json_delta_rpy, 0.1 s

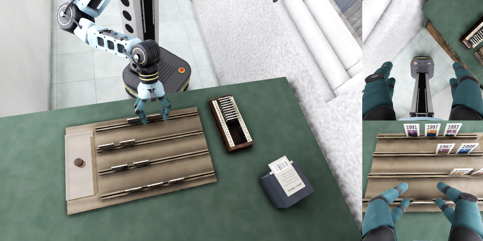R 367 -532 79, 40 -41 -82, -70 -71 0, 55, tips 19 -36 131, 19 35 131, -19 35 130, -19 -35 131. L 494 -4 335, 0 0 -100, 0 -100 0, 112, tips 19 66 131, 19 -66 131, -19 -66 131, -19 66 131. Base. Camera 556 -771 759, -14 38 -92, 84 54 10

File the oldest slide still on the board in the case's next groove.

{"right": {"position": {"x": -0.7, "y": 0.3, "z": -3.1}, "grip": 0.43, "thumb": {"thumb_x": 0.0, "thumb_y": 4.8, "thumb_z": 0.0}, "index": {"index_x": 0.0, "index_y": -3.7, "index_z": 0.0}, "middle": {"middle_x": 0.0, "middle_y": -3.7, "middle_z": 0.0}, "ring": {"ring_x": 0.0, "ring_y": 3.5, "ring_z": 0.0}}}
